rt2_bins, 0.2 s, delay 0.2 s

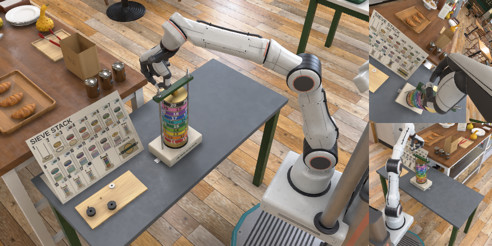R 659 165 409, -15 0 -99, 97 -20 -15, 6, tips 24 47 155, 25 86 156, 9 63 94, -14 59 83, -31 58 76. Base. Camera 7 1006 1303, 38 -59 -72, -84 -54 0

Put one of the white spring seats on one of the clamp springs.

0 128 128 125 128 128 128 252 128 128 128 128 128 128 128 128 128 128 128 128 128 128 128 128 128 128
